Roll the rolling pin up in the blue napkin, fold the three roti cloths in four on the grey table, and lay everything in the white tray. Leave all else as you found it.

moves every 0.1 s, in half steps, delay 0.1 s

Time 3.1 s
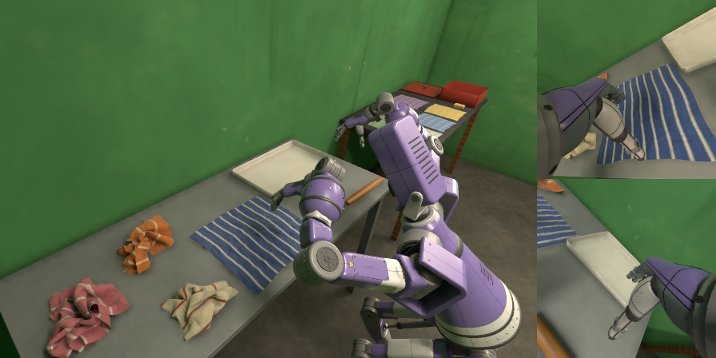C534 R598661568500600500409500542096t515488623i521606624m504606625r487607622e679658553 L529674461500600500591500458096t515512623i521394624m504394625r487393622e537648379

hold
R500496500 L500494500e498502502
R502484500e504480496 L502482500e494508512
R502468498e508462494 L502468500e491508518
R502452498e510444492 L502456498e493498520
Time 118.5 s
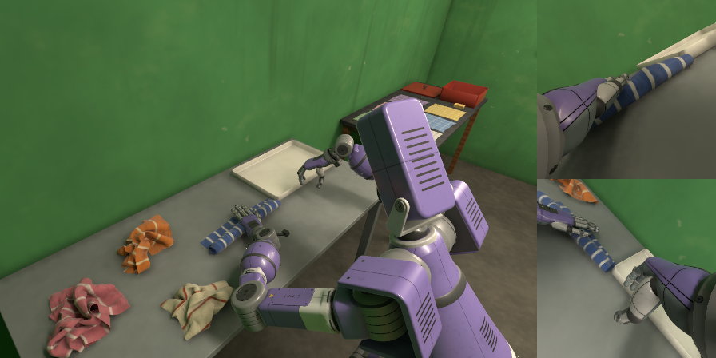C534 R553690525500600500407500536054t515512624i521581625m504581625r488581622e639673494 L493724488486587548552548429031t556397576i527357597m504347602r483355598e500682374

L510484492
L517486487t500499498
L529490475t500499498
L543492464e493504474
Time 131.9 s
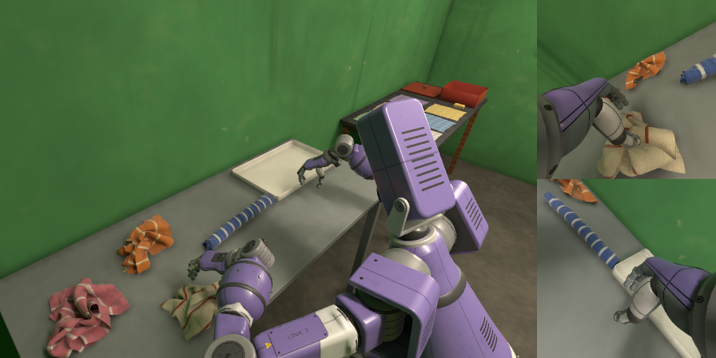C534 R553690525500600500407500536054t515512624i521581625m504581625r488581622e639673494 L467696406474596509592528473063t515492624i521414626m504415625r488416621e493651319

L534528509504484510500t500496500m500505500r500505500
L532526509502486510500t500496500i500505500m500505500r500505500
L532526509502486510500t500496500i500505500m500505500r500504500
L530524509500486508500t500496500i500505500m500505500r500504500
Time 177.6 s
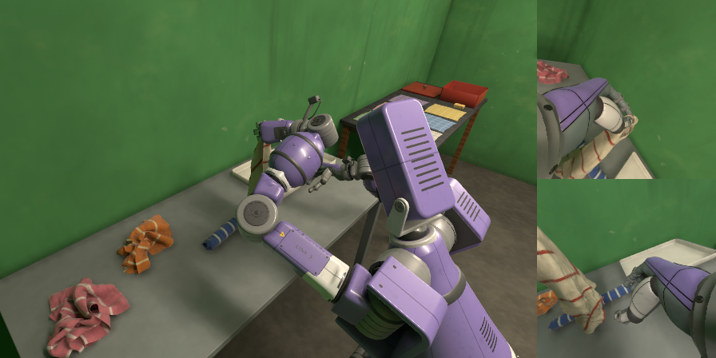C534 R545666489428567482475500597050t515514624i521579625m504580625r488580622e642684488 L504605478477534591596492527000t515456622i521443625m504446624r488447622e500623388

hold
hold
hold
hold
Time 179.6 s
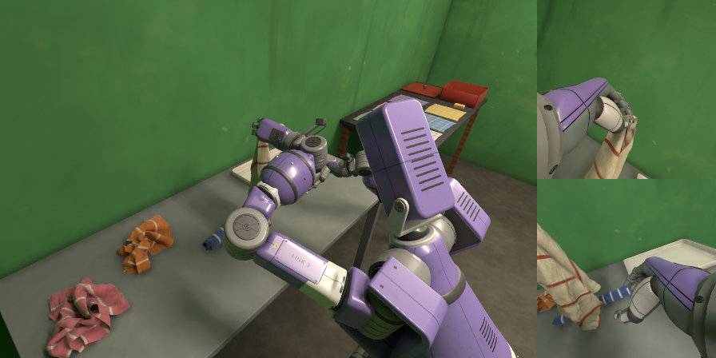C534 R543666492429567477468500595050t515514624i521579625m504580625r488580622e642683488 L504605477482534592591540503000t515456622i521443625m504446624r488447622e494623376

R496500504500496500500 L500502496493514528500
R496498506500496500500 L500500498495514528500
R496498506500496500500 L500500498495514528500
R496498506500496500500 L500500498495514530500
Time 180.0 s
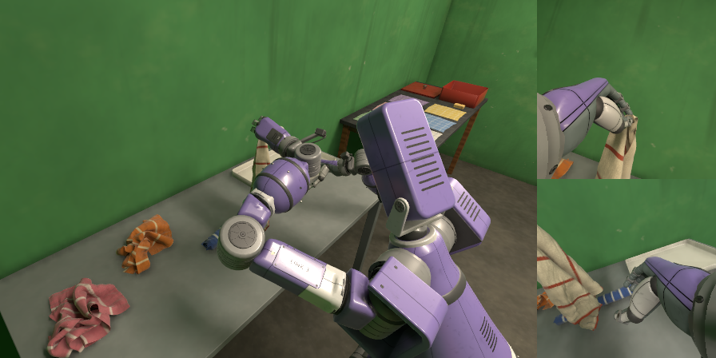C534 R542666493430567474465500594050t515514624i521579625m504580625r488580622e642683488 L504605476484535592581558493000t515456622i521443625m504446624r488447622e492624370

R496498504500496500500 L500498498495514530500
R496498504500496500500 L500500498495514528500
R496500504500496500500 L500500498495514528500e495494470
R496500506500496500500 L500500498495514530500
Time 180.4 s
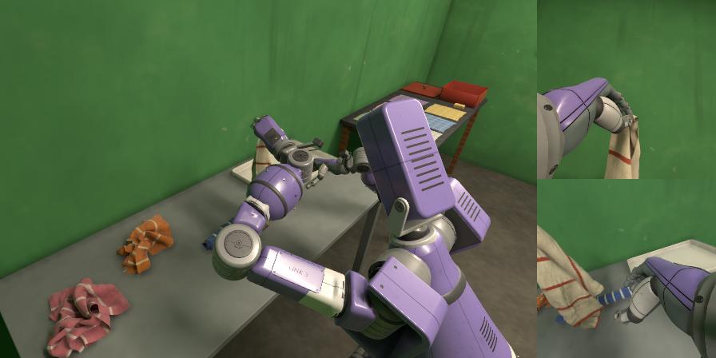C534 R542666494431567473463500593050t515514624i521579625m504580625r488580622e642683489 L504605476485535592568571484000t515456622i521443625m504446624r488447622e490625365

R496498506500496500500 L502498498495514530500
R496498506500494500500 L500500498495512528500
R494498504 L500500498495512528500
R494498504500496500500 L500500498495514530500
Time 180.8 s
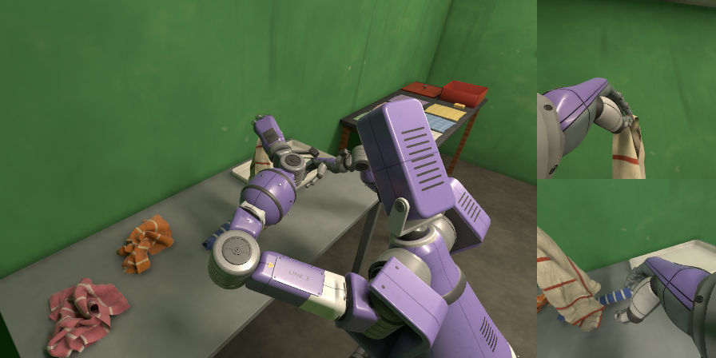C534 R541665495432567470459500591050t515514624i521579625m504580625r488580622e642682489 L504605476487536592548584474000t515456622i521443625m504446624r488447622e490625359

R496500504500496500500 L502498498495514530500
R496500506500496500500 L500500498495514528500
R496500506500496500500r500499500 L502500498495514528500
R494498504500496500500 L502500498495514528500
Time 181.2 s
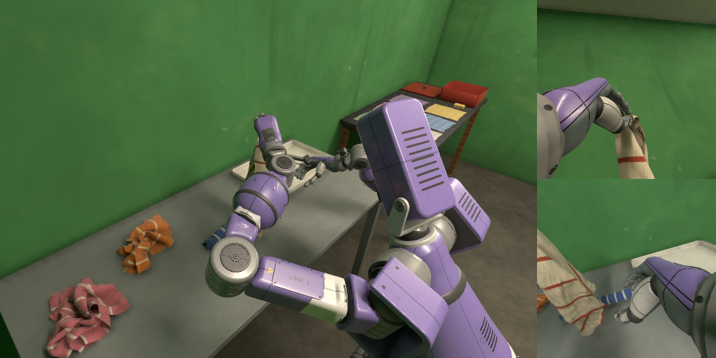C534 R540665496433567468457500590050t515514624i521579625m504580625r488580622e641682489 L505605475488538592527590467000t515456622i521443625m504446624r488447622e489625355

R494498504500496500500 L502498498495514528500
R494498504500494500500 L500500498497514530500
R494498504t500501500 L500500498497514530500
R492498504500496500500i500499500m500499500 L500500498497514528500
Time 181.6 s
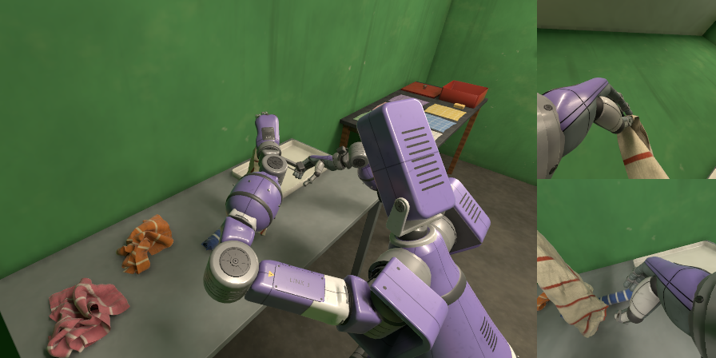C534 R539665496434567466454500589050t515514624i521579625m504580625r488580622e640682489 L505605475489538592508592462000t515456622i521443625m504446624r488447622e489624352

R492498504500496500500i500499500r500499500 L502498498497516528500
R494498504500496500500t500505500i500497500m500498500 L502500498497516528500
R494498504500496500500t500500501i500499500m500499500r500499500 L502500498497514528500
R492498502500496500500t499500500 L500500498497514528500
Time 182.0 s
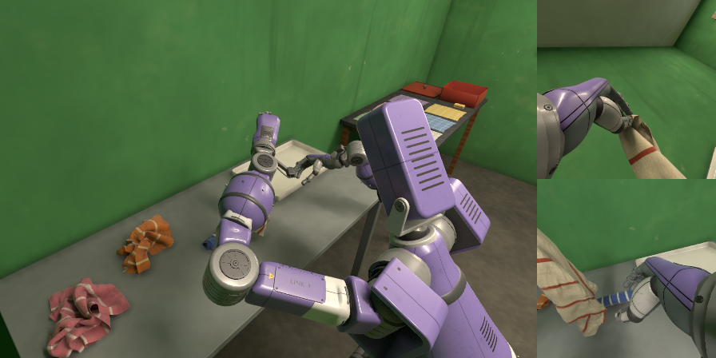C534 R537664497435567464451500587046t515517624i521578625m504578625r488579622e638682490 L505605475491539592482590460000t515456622i521443625m504446624r488447622e489624350

R492498502500494500500t500499500m500499500r500499500 L500500498497516528500
R492500504 L500500498497516528500
R492498504500496500500t500501500i500499500r500499500 L502500498497516528500
R492498502500496500500r500499500 L502500498499516528500
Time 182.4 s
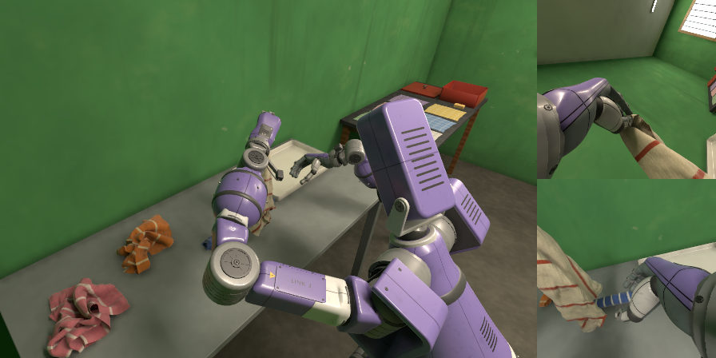C534 R535664497436567462449500586046t515516624i521578625m504577625r488578622e637681490 L506605474493539592460583462000t515456622i521443625m504446624r488447622e489623349

R492498502500494500500r500499500 L502500498499516528500
R490498502t500505500i500498500m500498500r500499500 L502500500497516530500i500509497
R490498502500496500500t500501500i500499500m500499500r500498500 L502498500497516528500
R492498502500496500500t500505500i500497500m500498500r500499500 L502498498499516528500e501498516
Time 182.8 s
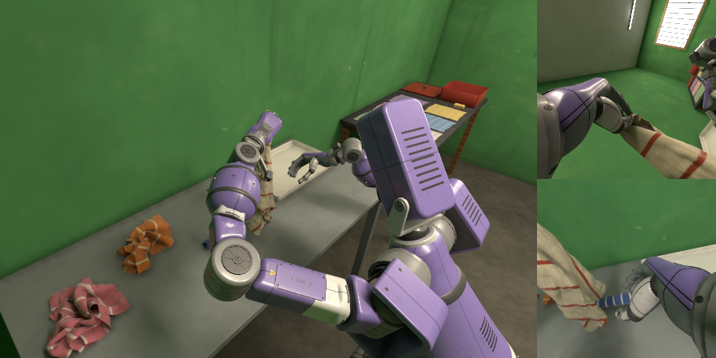C534 R533664497438567460446500584042t515519625i521576625m504576625r488577622e635681491 L506605474496540592439572466000t515456622i521443625m504446624r488447622e490622351

R492498502500496500500t500501500i500499500r500499500 L502500498499516528500
R490498502500496500500t500499500r500499500 L502500498497516528500r500501500
R490498502500496500500t500499500 L502498498497516528500
R490498502500496500500r500499500 L502500498499514528500
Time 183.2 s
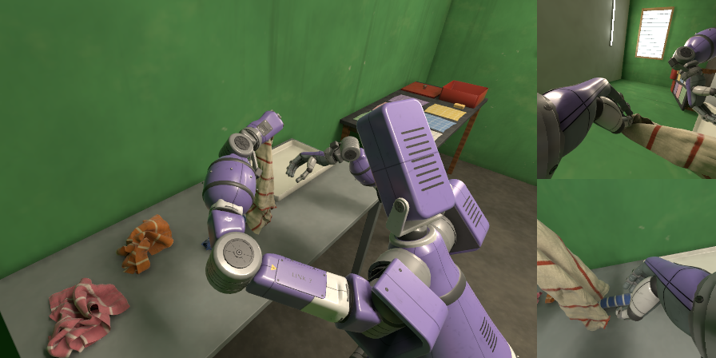C534 R532663498439567458443500582040t515520625i521575625m504575625r488576622e633681491 L507605473498541591423558473000t516456622i522443625m504446624r488447622e490621354

R490498502500496500500t500501500i500499500r500499500 L502500498499514526500
R492498502500496500500m500499500 L502500498499514524500
R494498502500496500500r500499500 L500498498497512520500
R494498502 L502500500497508516500
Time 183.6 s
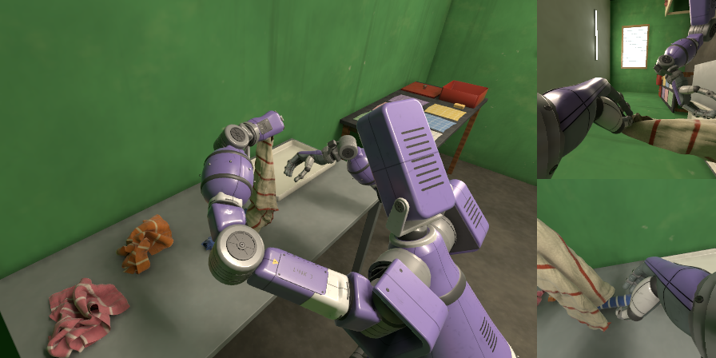C534 R530663498441567456441500581039t515520625i521574625m504574625r488575622e630680491 L507605473500541591412542481000t516456622i522443625m504446624r488448622e491619357

R494498500500498500500 L502500500500506512500
R496500500 L502500500500506510500
R498500500 L500500500500504506500
hold
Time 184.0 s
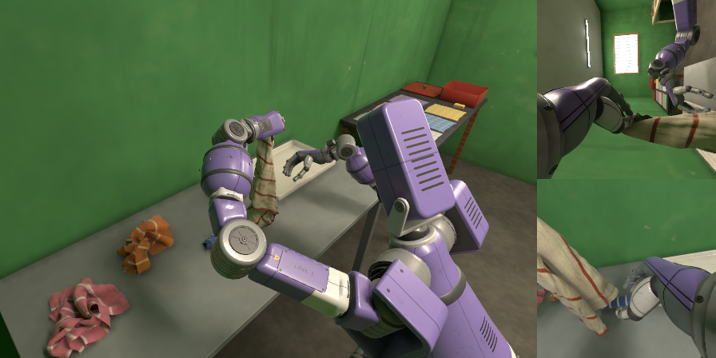C534 R529663498441567455440500580039t515520625i521574625m504574625r488574622e629680492 L507605473501542591407535485000t516456622i522443625m504446624r488448622e492618360

hold
hold
hold
hold
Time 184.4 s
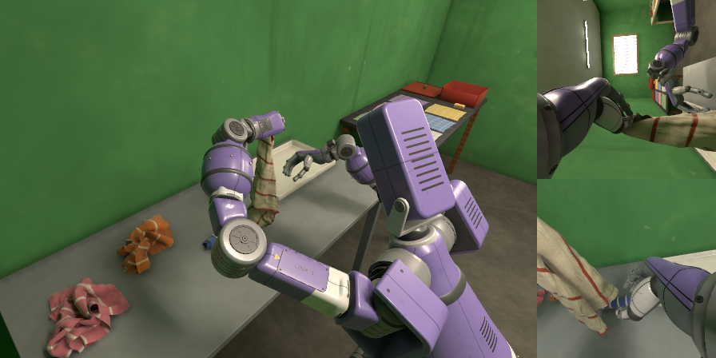C534 R529663498441567455440500580039t515520625i521574625m504574625r488574622e629680492 L507605473501542591407534485000t516456622i522443625m504446624r488448622e492618360

L500500500500500502500
hold
hold
hold
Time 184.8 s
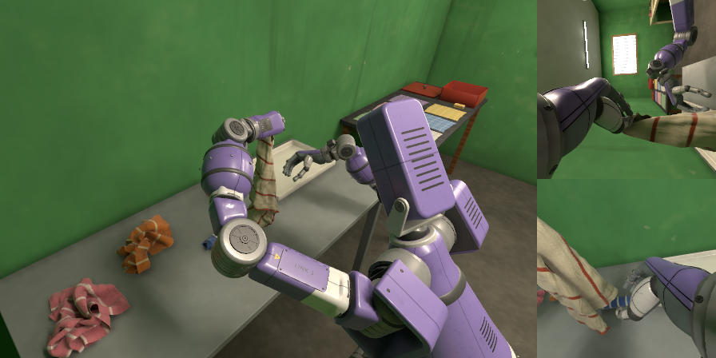C534 R529663498441567455440500580039t515520625i521574625m504574625r488574622e629680492 L507605473500542591407533485000t516456622i522443625m504446624r488448622e492617360

hold
hold
hold
hold
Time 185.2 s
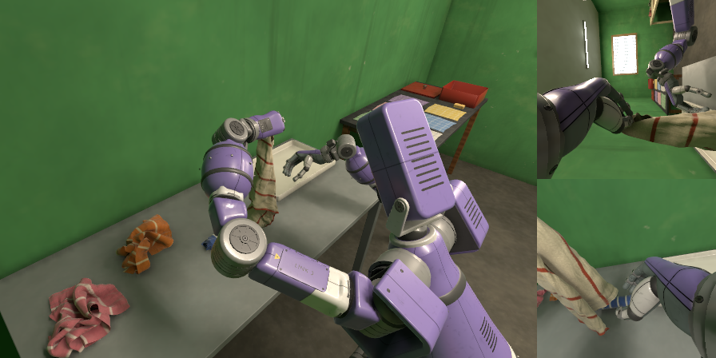C534 R529663498441567455440500580039t515520625i521574625m504574625r488574622e629680492 L507605473500542591407533485000t516456622i522443625m504446624r488448622e492617360

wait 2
R498500500500498500500 L500500498500500498500
L500498498498502496500
R498500502500496502500 L498498498496502494500
R496500502 L498500498494502492500
R494500502500496500500 L498500498494502488500
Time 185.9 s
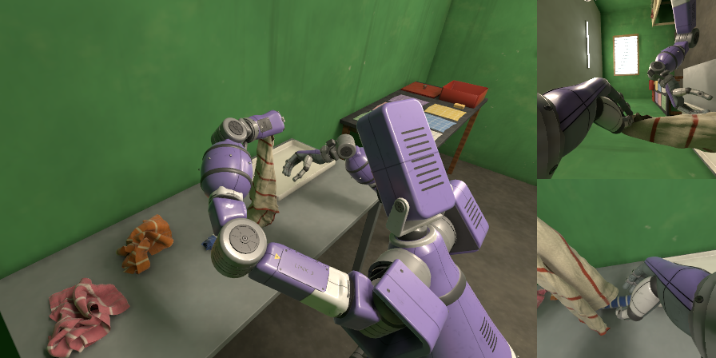C534 R529663498442567455439500579039t515520625i521574625m504574625r488574622e629680491 L507605473502543590408535485000t516456622i522443625m504446624r488448622e492617360

R494498502500494500500i500499500m500499500 L498498498493504484500
R494498504500492500500 L498498496491504482500
R492498504500492500500 L498498496489506482500
R490500502500492500500 L500500496489506480500
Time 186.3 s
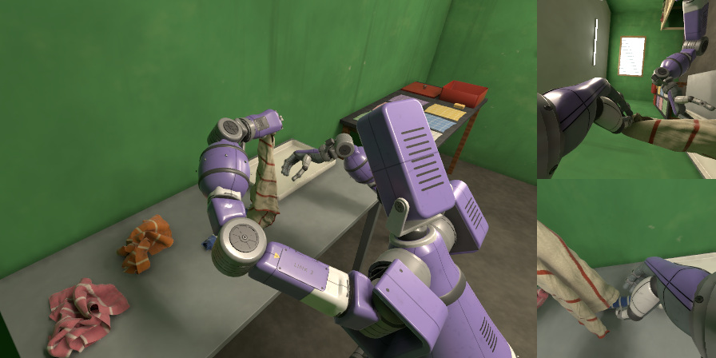C534 R528662498443567452436500577038t515520625i521573625m504573625r488574622e627680492 L507605472508547588411543485000t516456622i522443625m504446624r488448622e492618362

R490500504500490500500 L498500496489506478500
R490498504500490500500 L496500496489506476500
R490498504500490500500 L496498494487506475500
R490500504500490500500 L498498494487506477500
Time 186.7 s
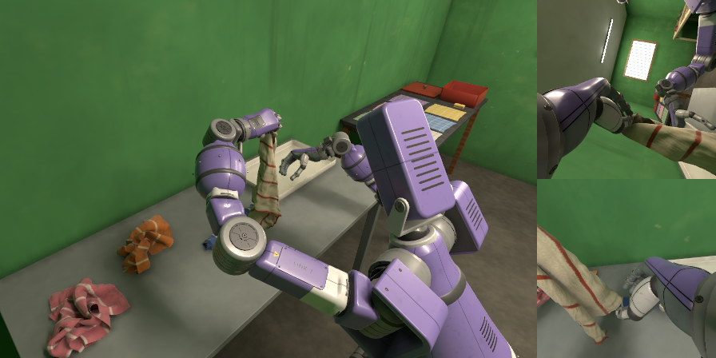C534 R526662499447567448430500572038t515520625i521573625m504573625r488574622e625679492 L507605471521552583419556485000t516456622i522443625m504446624r488448622e492619364

R490500504500490500500t500501500r500499500 L498498494489506478500
R490498504500492500500 L498500496489506478500
R490498504500492500500 L496500496487506477500
R490500504500492500500 L498500496487506477500
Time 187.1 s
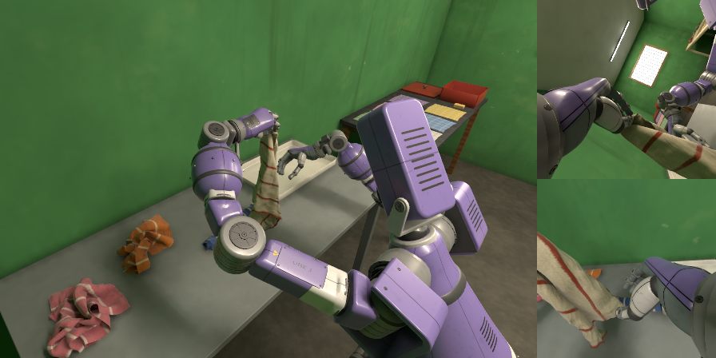C534 R524662500450567445426500567037t515521625i521573625m504573625r488574622e622678492 L507605469533554577428568483000t516456622i522443625m504446624r488448622e492621366

R490498504500490502500 L498500496489504478500
R490498502500490502500 L498500496489506476500
R490500502500490500500 L496500496487506475500
R490500504500490500500 L498502496487506477500
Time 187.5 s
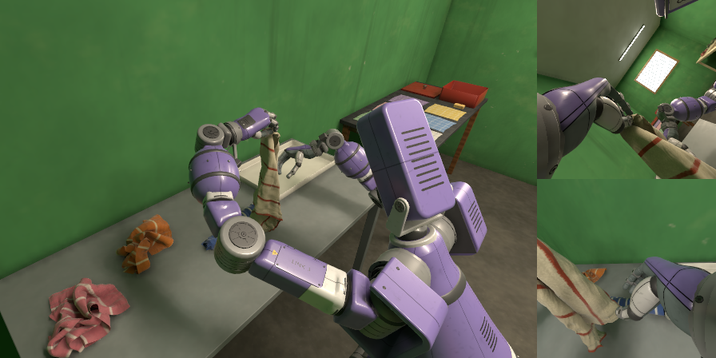C534 R522662500454566441421500562037t515521625i521573625m504573625r488573622e618677492 L507605468545554571440577479000t516456622i522443625m504446624r488448622e492622367

R490498504500490500500 L498500496489506478500
R490498504500492500500 L498500496489506478500
R490500504500492500500 L498502496489504480500
R492500504500492500500 L498502496489504482500
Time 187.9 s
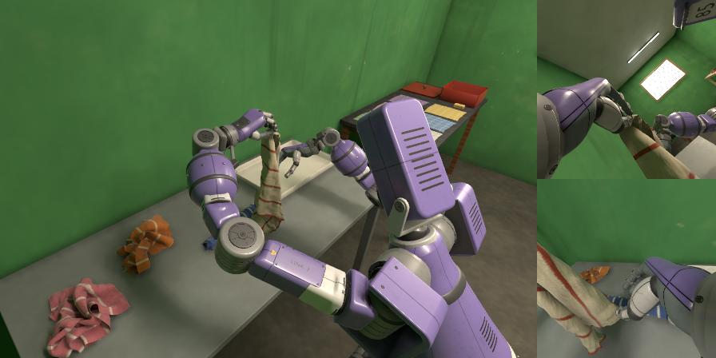C534 R520661501458567438417500556037t515521625i521573625m504573625r488573622e615675492 L507605467556551565452584475000t516456622i522443625m504446624r488448622e492625369

R494500502500494500500 L498500496491504484500
R494498502502496500500 L498500498495504486500
R496500502500496500500 L500500498494502488500
R496500502500496500500 L500502498496502492500
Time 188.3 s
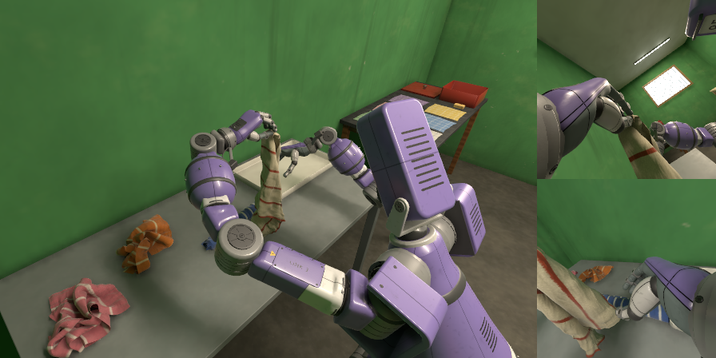C534 R518661501461567437415500552037t515521625i521573625m504573625r488573622e612674492 L507605466564548560462587471000t516456622i522443625m504446624r488448622e491626369

L500502498498502496500
hold
hold
L500498500
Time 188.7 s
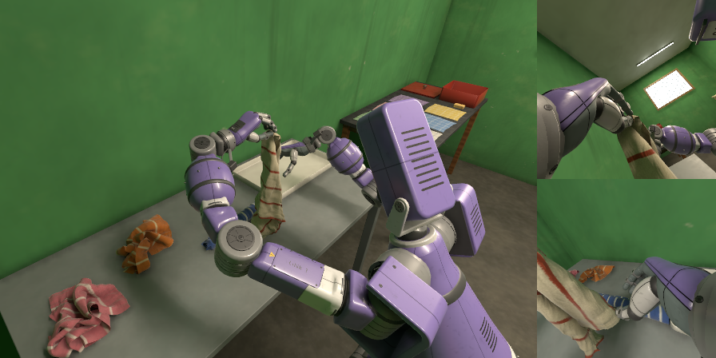C534 R518661501462567436414500551037t515521625i521573625m504573625r488573622e611674492 L507605466567547558465588469000t516456622i522443625m504446624r488448622e491627369

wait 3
Rt500499500i500501500m500501500r500501500
hold
R500500498
R500502498t500497500i500503500m500503500r500503500
R502504498t500499500i500501500m500501500r500501500
R502506496t500494500i500506500m500506500r500506500
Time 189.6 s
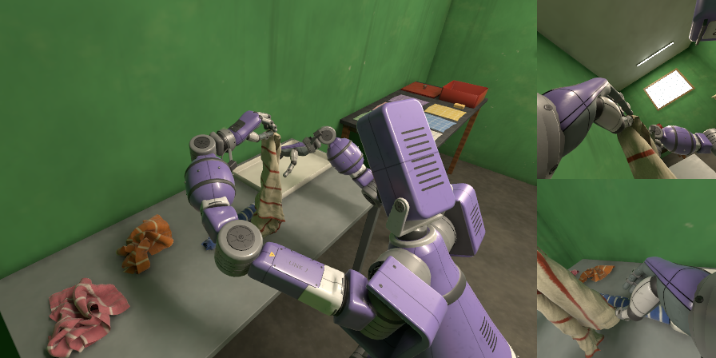C534 R518662501462567436414500551040t515520625i521574625m504574625r488575622e612674492 L507605466567547558465588470000t516456622i522443625m504446624r488448622e491627369

R502508496t500499500i500501500m500501500r500501500
R500510494t500494500i500505500m500505500r500505500
R500510494t500499500i501500500m500500499r499500500
R498512492t500494500i500506500m500506500r500506500
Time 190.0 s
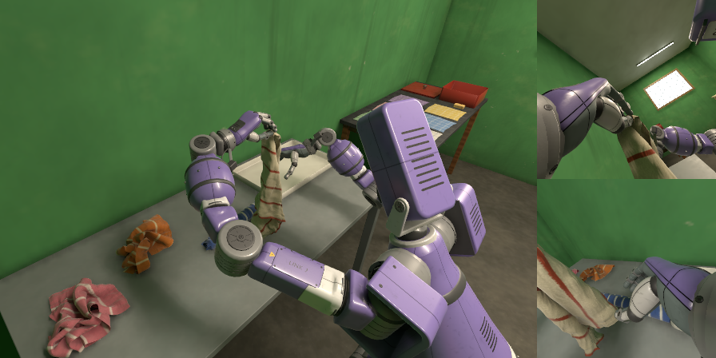C534 R518663500462567436414500551047t515516625i521578625m504578625r488578622e612675492 L507605466567547558465588470000t516456622i522443625m504446624r488448622e491627369

R498512492t500499500i500501500m500501500r500501500
R498514490t500495500i500506500m500506501r500506500
R498514490t500499500i500501500m500501500r500501500
R498514492t500494500i500506500m500506500r500506500
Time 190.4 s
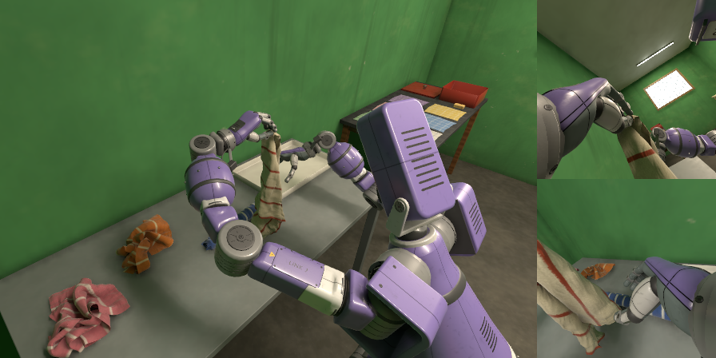C534 R518666498462567436414500551055t515512625i521582625m504582625r487582622e613677491 L507605466567547558465588470000t516456622i522443625m504446624r488448622e491627369

R498516492t500494500i500506500m500506500r500506500
R496516490i500505500m500505500
R494518488
R493520484
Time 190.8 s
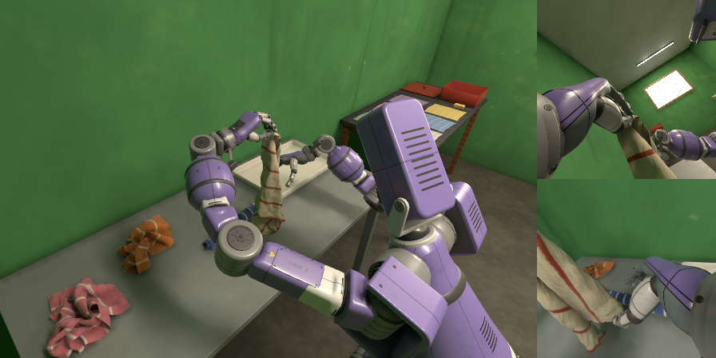C534 R517669497462567436414500551068t515506625i521589626m504589626r487589622e614679491 L507605466567547558465588470000t516456622i522443625m504446624r488448622e491627369

R493520482
R489522480
R487524477
R485528475
